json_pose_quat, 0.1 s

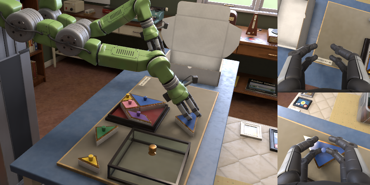R 816 20 65, 58 24 -78, 38 -92 0, 26, tips 18 -21 147, 18 21 147, -18 12 145, -18 -13 145. L 569 319 162, 42 10 -90, 24 -97 0, 34, tips 18 25 146, 18 -25 147, -18 -25 147, -18 25 147. Base. Camera 934 -919 620, -31 83 -46, 92 38 6
{"right": {"position": [0.816, 0.020, 0.065], "rotation": [0.065, -0.924, -0.185, -0.328], "gripper": 0.026, "thumb": [0.018, -0.021, 0.147], "index": [0.018, 0.021, 0.147], "middle": [-0.018, 0.012, 0.145], "ring": [-0.018, -0.013, 0.145]}, "left": {"position": [0.569, 0.319, 0.162], "rotation": [0.027, -0.968, -0.118, -0.221], "gripper": 0.034, "thumb": [0.018, 0.025, 0.146], "index": [0.018, -0.025, 0.147], "middle": [-0.018, -0.025, 0.147], "ring": [-0.018, 0.025, 0.147]}, "base": [0.000, 0.000, 0.000]}

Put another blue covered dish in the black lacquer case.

{"right": {"position": [0.815, 0.020, 0.081], "index": [0.018, 0.022, 0.146], "middle": [-0.018, -0.003, 0.138], "ring": [-0.018, 0.002, 0.138]}, "left": {"ring": [-0.018, 0.024, 0.146]}}
